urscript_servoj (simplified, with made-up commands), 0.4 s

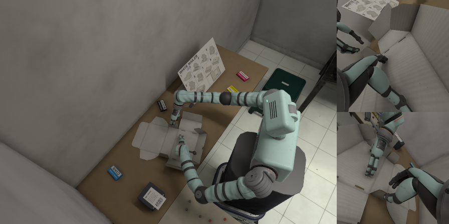R joints 56 19 -21 57 93 -94 -29, 585 -91 94, 0 0 -100, 19 98 0, 24, tips 12 21 105, 17 58 105, 3 57 105. L joints 48 29 -56 80 76 -55 -1, 493 25 -2, 1 -1 -100, -43 90 -2, 81, tips 13 31 89, 18 -109 89, 4 -110 91. Torso joints 285. Base. Camera 260 633 1542, 24 -46 -86, -93 -36 -6
right: servoj([0.9784, 0.3287, -0.3613, 0.9885, 1.6299, -1.6428, -0.5122])
right: rq_move(178)
right: set_thumb([0.012, 0.021, 0.105])
right: set_index([0.017, 0.058, 0.105])
right: set_middle([0.003, 0.057, 0.105])
left: servoj([0.8345, 0.5040, -0.9766, 1.4042, 1.3231, -0.9649, -0.0260])
left: rq_move(0)
left: set_thumb([0.013, 0.031, 0.089])
left: set_index([0.018, -0.109, 0.089])
left: set_middle([0.004, -0.110, 0.091])
set_torso([0.285])
set_base([0.000, 0.000, 0.0000])

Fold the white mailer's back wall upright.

right: servoj([1.0070, 0.2890, -0.3501, 0.8221, 1.6154, -1.5888, -0.6749])
right: set_thumb([0.012, 0.020, 0.105])
right: set_middle([0.003, 0.058, 0.105])
left: servoj([0.8376, 0.4953, -0.9861, 1.3822, 1.3294, -0.9757, -0.0293])
left: set_thumb([0.013, 0.030, 0.089])
left: set_index([0.018, -0.109, 0.090])
left: set_middle([0.005, -0.096, 0.097])
set_base([0.000, 0.000, -0.0003])
